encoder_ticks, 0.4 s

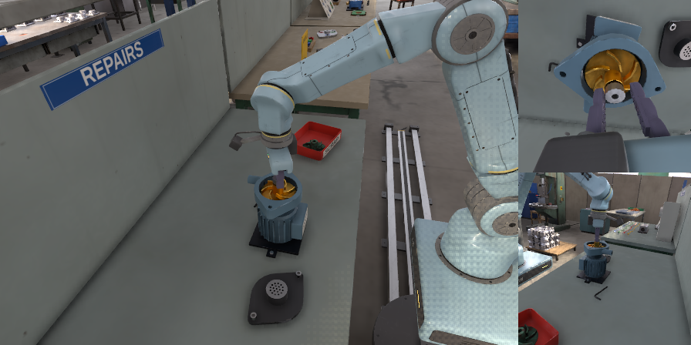R joints -6 22 1 98 -20 71 144, 544 56 190, 0 0 -100, -40 92 0, 31. Torso joints 413. Camera 388 629 648, 26 -75 -61, -96 -29 -6
1980,2295,2057,3160,1822,2859,3683,31,413

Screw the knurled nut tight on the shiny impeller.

2051,2314,2165,3135,1771,2873,3159,31,413
